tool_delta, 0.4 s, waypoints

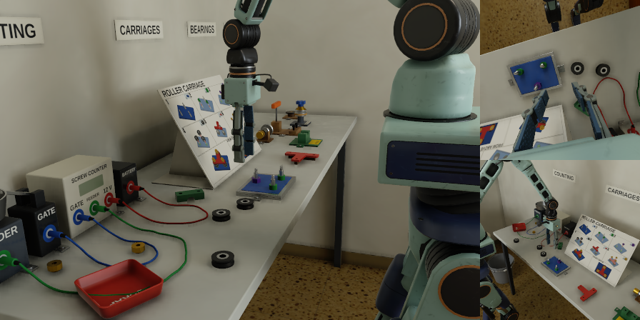R 4 284 1069, 0 100 1, -35 1 -94, 59. Base. Camera 1206, -1 28 96, 100 3 0

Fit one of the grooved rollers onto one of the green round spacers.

R495620505500500500500
